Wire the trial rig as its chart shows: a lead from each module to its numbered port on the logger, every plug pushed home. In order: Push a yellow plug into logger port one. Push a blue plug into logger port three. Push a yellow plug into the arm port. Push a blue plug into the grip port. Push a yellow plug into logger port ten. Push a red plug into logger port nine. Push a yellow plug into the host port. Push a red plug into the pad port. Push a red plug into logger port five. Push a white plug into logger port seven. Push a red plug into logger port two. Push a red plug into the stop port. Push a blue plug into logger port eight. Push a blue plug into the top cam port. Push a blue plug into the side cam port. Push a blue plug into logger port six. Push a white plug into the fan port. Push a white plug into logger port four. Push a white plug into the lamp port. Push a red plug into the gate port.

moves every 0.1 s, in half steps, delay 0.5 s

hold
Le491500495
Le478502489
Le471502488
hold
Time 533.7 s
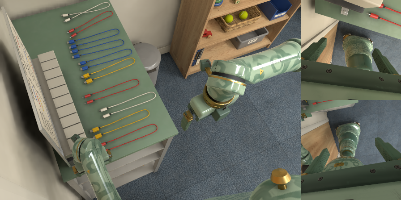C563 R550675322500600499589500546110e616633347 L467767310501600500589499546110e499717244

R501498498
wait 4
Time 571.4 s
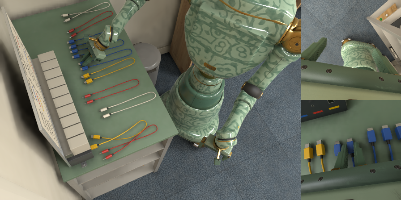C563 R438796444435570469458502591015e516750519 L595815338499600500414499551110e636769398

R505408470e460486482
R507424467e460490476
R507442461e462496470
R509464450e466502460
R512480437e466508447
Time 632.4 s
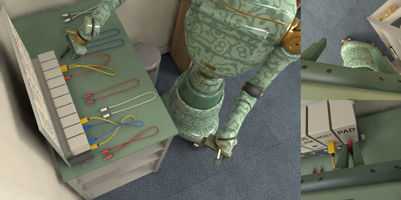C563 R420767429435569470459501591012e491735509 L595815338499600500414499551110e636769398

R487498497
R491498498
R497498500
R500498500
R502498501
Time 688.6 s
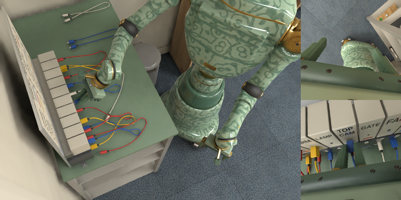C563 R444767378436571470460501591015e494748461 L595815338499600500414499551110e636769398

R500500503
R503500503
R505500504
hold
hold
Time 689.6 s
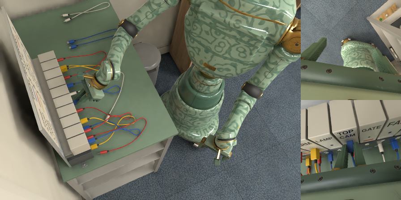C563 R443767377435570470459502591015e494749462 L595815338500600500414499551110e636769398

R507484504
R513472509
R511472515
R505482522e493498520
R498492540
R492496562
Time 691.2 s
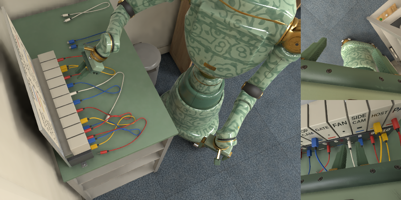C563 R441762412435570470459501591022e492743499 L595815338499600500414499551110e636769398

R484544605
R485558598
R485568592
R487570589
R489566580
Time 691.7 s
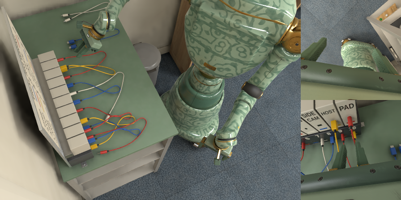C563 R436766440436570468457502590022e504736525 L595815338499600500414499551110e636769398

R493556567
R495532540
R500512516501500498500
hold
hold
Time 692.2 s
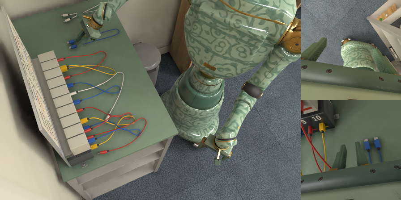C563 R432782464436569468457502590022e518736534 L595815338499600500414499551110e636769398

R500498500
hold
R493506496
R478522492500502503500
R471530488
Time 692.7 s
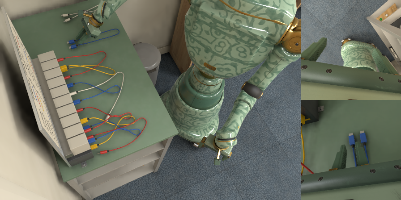C563 R431788471436570468457502590022e520735536 L595815338500600500414499551110e636769398

R473530488
R481524492
R485520495
R490514497
hold
hold
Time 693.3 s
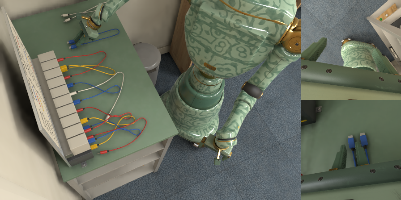C563 R426792469435569469458501591022e516739531 L595815338500600500414499551110e636769398

hold
hold
hold
hold
hold
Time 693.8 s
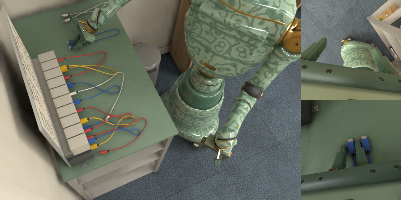C563 R423796468435569469458501591022e514740529 L595815338499600500414499551110e636769398

hold
R500498500500500500478
hold
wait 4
R508476499
R514450496
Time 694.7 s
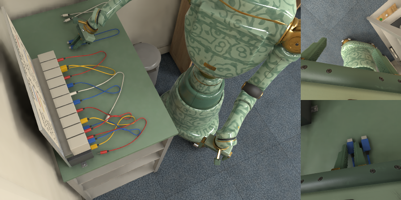C563 R423796468435569469458501591015e514740529 L595815338500600500414499551110e636769398

R516432482
R511426462
R510420442
R510416430
R511418420e447482476
R513426414
R514438407
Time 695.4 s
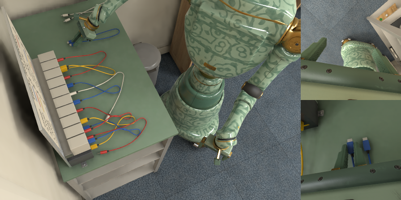C563 R426786466435569469458501591015e514737531 L595815338499600500414499551110e636769398

R516452401
R517470394e427472438
R517486391
R515496402
R515502418
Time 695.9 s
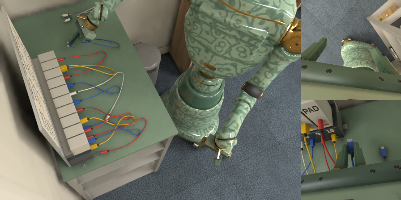C563 R430766446435569469458501591015e501733524 L595815338500600500414499551110e636769398

R513512438
R509520455
R505526470
R501524480499500502500
R492516485
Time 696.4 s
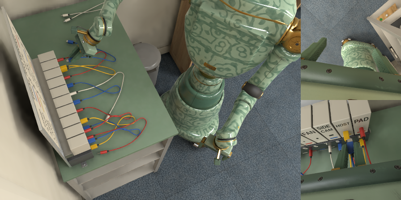C563 R434761421435570470459500591015e487731505 L595815338500600500414500551110e636768398

R485508487
R488502492
hold
hold
hold
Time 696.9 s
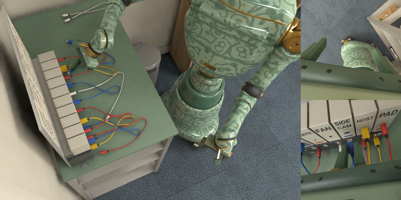C563 R435766411435569470459501591015e488738497 L595815338500600500414499551110e636768398

hold
R494500498
R491500495
R487500494
R485498493
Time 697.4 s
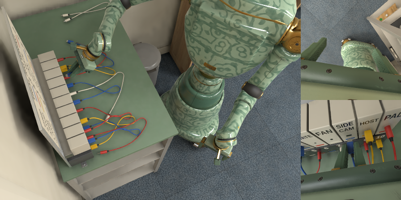C563 R433767410435569470459501591015e487738496 L595815338499600500414499551110e636768398

R485498493
R485498493499500502500
R481500492
R478498492
hold
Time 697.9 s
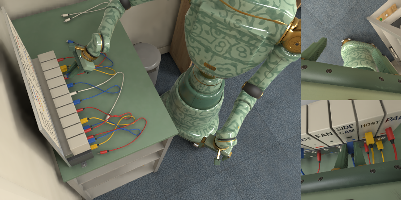C563 R430767409435569470459501591015e487738494 L595815338500600500414499551110e636768398

hold
R491498498
R496500499
R502500501
R505498504
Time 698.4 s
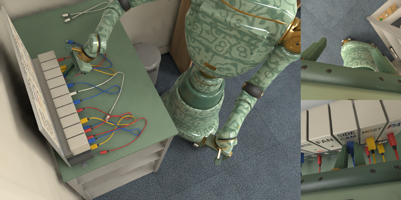C563 R428767408435570470459501591015e487738492 L595815338499600500414499551110e636768398

R506498502
hold
hold
R506498502498500499510
R506498502498502499507
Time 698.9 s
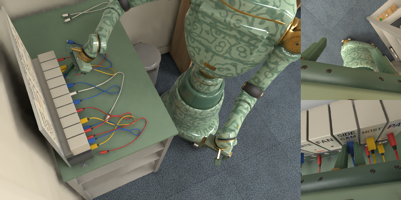C563 R428767408434569469459501591015e487738493 L595815338500600500414499551110e636768398

hold
hold
R502492501501500498500
R509478505501498498500
R512470510501500498500
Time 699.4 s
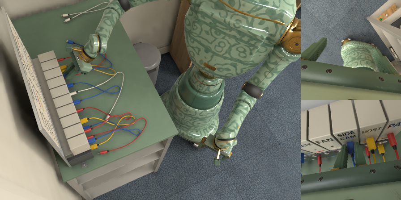C563 R429767408434569469459502591022e487739493 L595815338500600500414499551110e636768398

R510476516501502498500e493484515
R504486527500508500500e494484519
R499494541500514500500e501488527
R497496563500520500500
R496498588500528500500
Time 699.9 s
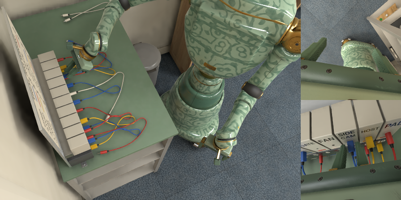C563 R430763409435569470459502591022e486737494 L595815338500600500414499551110e636768398

R494500605500534500500
R495506611501536498500
R493520607501536498500
R494540600500532500500
R493556594500530500500
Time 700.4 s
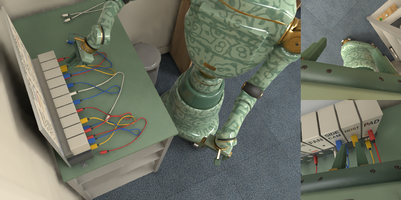C563 R430761423431570479473502596022e487733503 L595815338499600500414499551110e636768398

R493564591500530500500
R494568590503530500500
R496570588503528500500
R497564584500526500500
R497556574500524500500e527512515
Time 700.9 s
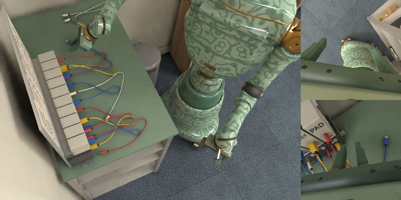C563 R428769449429570499501503600022e495734516 L595815338499600500414499551110e636769398

R500540552500518500500e515508507
R501520527
hold
hold
hold
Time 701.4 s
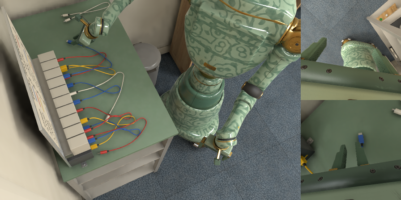C563 R426785470431571516525503597022e505740521 L595815338499600500414499551110e636769398

R486516504502498501500
R474530509502496501500
R472532508
R479526506
R485522505
R486518504
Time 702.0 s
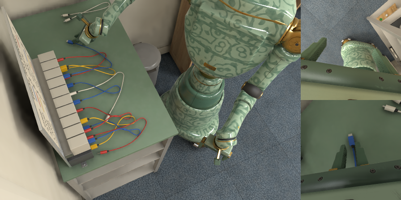C563 R426788474432571519529503596022e505740522 L595815338499600500414499551110e636769398

hold
hold
hold
R500500500
R500500500500500500478
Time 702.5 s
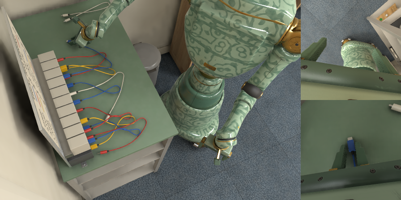C563 R420796476431570518528502596022e503741519 L595815338499600500414499551110e636769398

hold
hold
hold
hold
hold
R510474495500498500500
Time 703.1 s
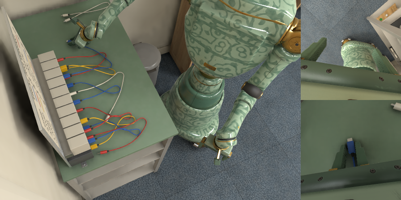C563 R419797476431570518528502596015e503741519 L595815338499600500414499551110e636769398

R516448487e500482516
R518426473500494500500e492478512
R515416455500490500500e486482504
R516418438501486498500e480486493
R519424425500484500500e473488482
R522432416500480500500
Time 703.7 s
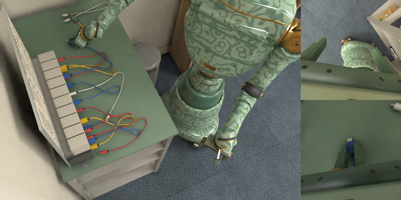C563 R421792474431570517526502596015e503739521 L595815338500600500414499551110e636769398

R525440409500478500500
R525446403500478500500
R525452403500478500500e461490456
R526462401500476500500
R527476397500474500500
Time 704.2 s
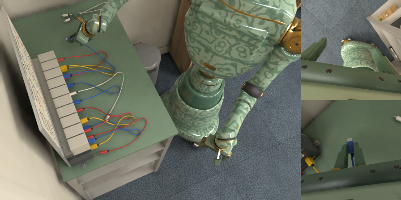C563 R425774460429570509515502599015e498735518 L595815338500600500414499551110e636768398

R530488391498474499500
R530496391498474499500
R530502394499474502500
R528506403499474502500
R523516417498478499500
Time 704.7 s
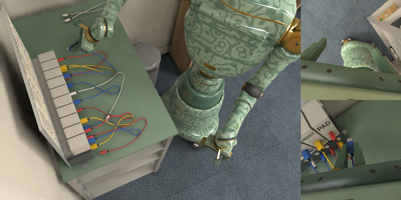C563 R432762436429570496495501600015e489735505 L595815338500600500414499551110e636769398

R520532430498482499500
R515554442499486502500
R514574449499488502500
R513586454500488500500
R515586455500488500500e515518476
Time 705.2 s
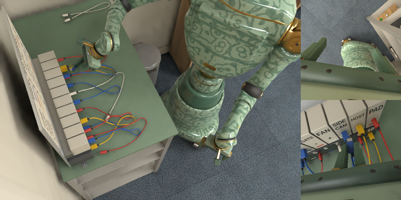C563 R440762409431570480473501596015e488742488 L595815338500600500414499551110e636769398

R511568465
R505548475498494499500
R495532485
R485520490
R487510494
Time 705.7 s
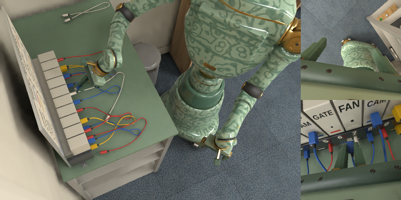C563 R443778395434570473463501593015e492747480 L595815338500600500414499551110e636769398

hold
hold
hold
hold
R496500499
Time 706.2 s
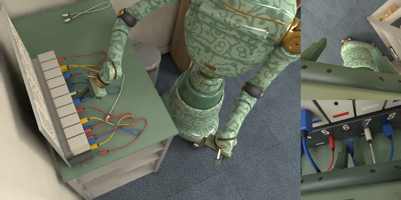C563 R442788389435570470460501591015e493748476 L595815338500600500414499551110e636768398

R490500497
R487498494
R487498494
R487500494
R484500494
R481500492
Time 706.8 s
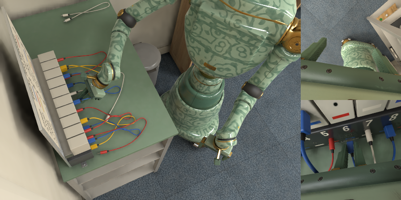C563 R441789389435570470460501591015e492748475 L595815338500600500414499551110e636768398

R478500492500500500500
hold
hold
hold
R496500499
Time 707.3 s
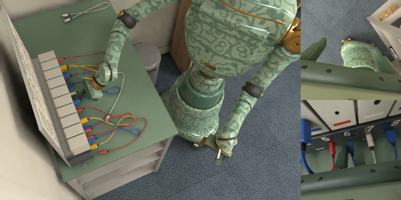C563 R438788388436571470459502591015e492748473 L595815338499600500414499551110e636768398

R502500501
R503500503
hold
hold
R503500503500500500510
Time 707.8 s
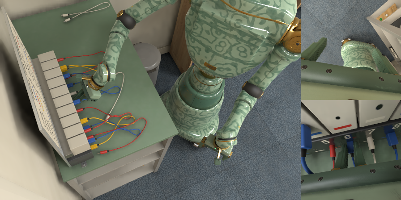C563 R437788387436571470459502591015e492747473 L595815338499600500414499551110e636768398

R503500503500500500507
hold
hold
R502496501
R509476505
